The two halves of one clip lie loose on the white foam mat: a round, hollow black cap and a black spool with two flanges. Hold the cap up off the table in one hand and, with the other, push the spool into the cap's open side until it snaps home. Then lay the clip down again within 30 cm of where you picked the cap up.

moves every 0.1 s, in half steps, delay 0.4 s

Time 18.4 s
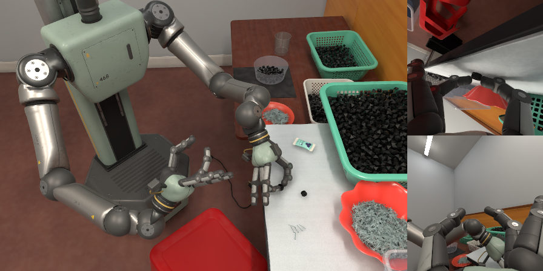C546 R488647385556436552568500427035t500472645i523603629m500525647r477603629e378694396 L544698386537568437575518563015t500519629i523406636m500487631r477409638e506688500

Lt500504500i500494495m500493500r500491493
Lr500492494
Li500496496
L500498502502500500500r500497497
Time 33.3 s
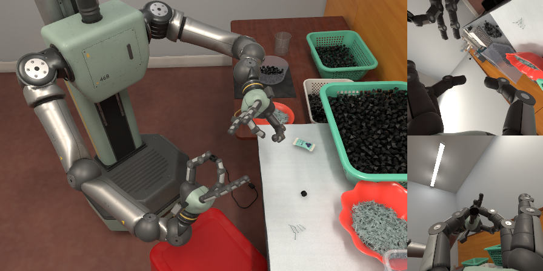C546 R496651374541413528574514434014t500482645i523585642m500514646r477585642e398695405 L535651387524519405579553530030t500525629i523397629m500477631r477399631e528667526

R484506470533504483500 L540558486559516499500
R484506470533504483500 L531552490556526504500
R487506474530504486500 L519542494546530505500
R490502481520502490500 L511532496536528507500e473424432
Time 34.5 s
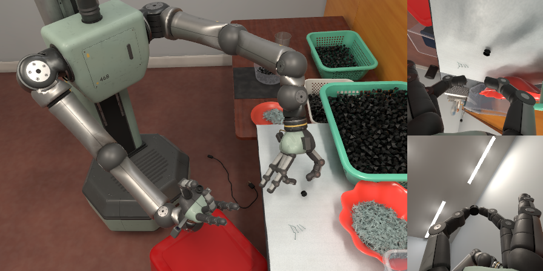C546 R489655358517404476575528441014t500482645i523585642m500514646r477585642e411703428 L555683380509581443596508527030t500525629i523397629m500477631r477399631e514632486

R496498501504500497500 L509480496499506496500e481490483
R498498500i500498501m500490497r500498501 L503500504504508499500e507494507
L503530514509506504500e510504508
R498498500502502500500 L507544515e497528493
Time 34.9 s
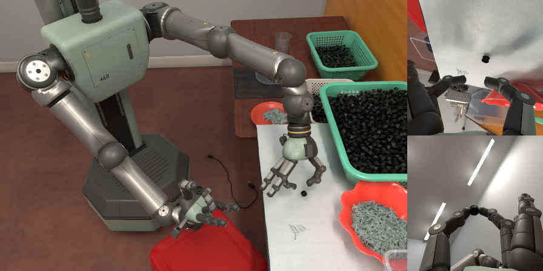C546 R488655357516405474576529441014t500482645i523585642m500514647r477585642e411703429 L556687379505583445597509523030t500525629i523397629m500477631r477399631e506629478

Ri500497501m500489496r500497501 L507532507502502502500e491534485
R498498502500500500500 L503516504e491522494
R496498501 Le497510496
Ri500497501r500497501
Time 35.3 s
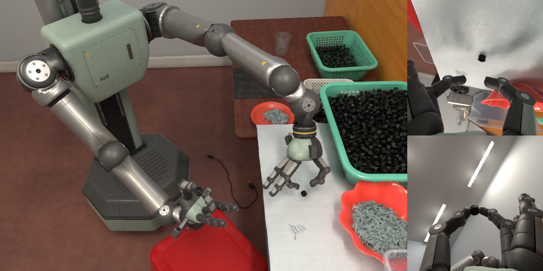C546 R488655357515405472576529441014t500483644i523584643m500514647r477584643e412703430 L558690379502586448598509519030t500525629i523397629m500477631r477399631e504629477

L497498505
L497500507498500498500
L495506507
L496508509500500498500
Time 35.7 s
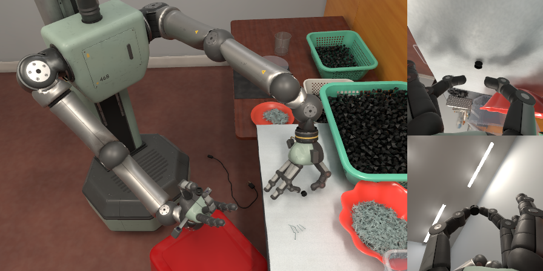C546 R488655357515405472576529441014t500483644i523581644m500514647r477581644e412703430 L559692379501586449598509518030t500525629i523397629m500477631r477399631e504631476

L496510509500500498500
L495508507e502510500
L495508507
L495510505
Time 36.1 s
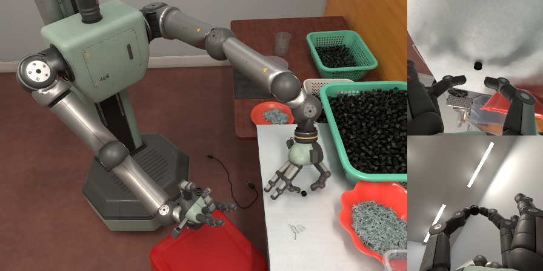C546 R488655357515405472576529441014t500483644i523579644m500514647r477579644e412703430 L559693380502585448598509518030t500525629i523397629m500477631r477399631e505631478

L497510505
L497510505
L497508505
L497508505
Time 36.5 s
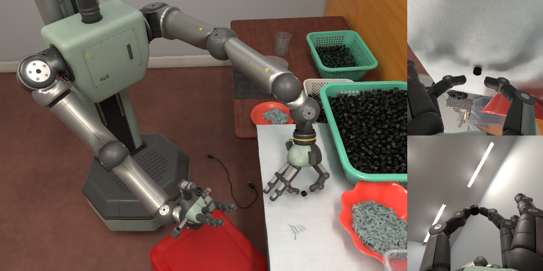C546 R488655357515405472576529441014t500483644i523579644m500514647r477579644e412703430 L559695380502585448598508518030t500525629i523397629m500477631r477399631e506631478

L497508505
L494506503
L494504503
L495504505
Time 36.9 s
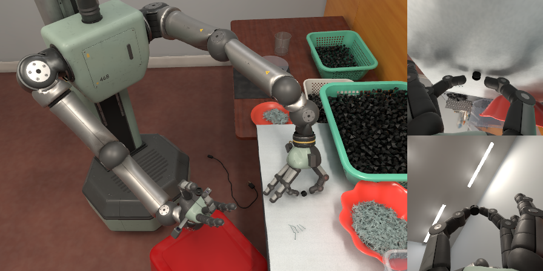C546 R488655357515405472576529441014t500483644i523579644m500514647r477579644e412703430 L559698380502585448598508518030t500525629i523397629m500477631r477399631e507633478

L495506505
L497498505
Lt500500501
hold
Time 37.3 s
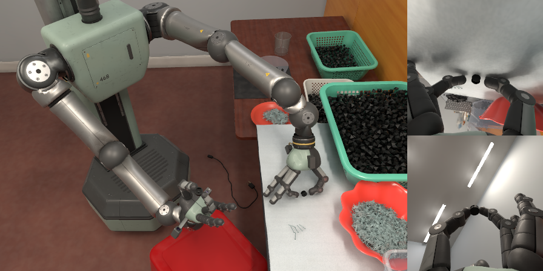C546 R488655357515405472576529441014t500483644i523579644m500514647r477579644e412703430 L559699380503585448598508518030t500525628i523397629m500477631r477399631e507633478

hold
hold
hold
hold
